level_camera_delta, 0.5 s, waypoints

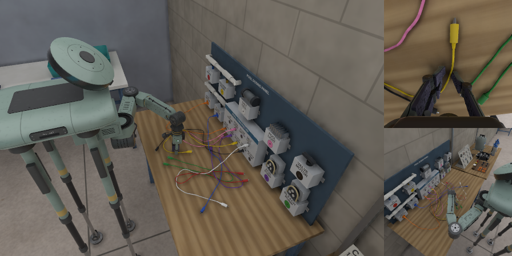R -100 1054 1071, -8 100 -1, 15 0 -99, 26. Base. Camera 1072, 0 63 77, 100 0 0

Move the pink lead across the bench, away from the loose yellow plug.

R557443523500518497502 B500500500
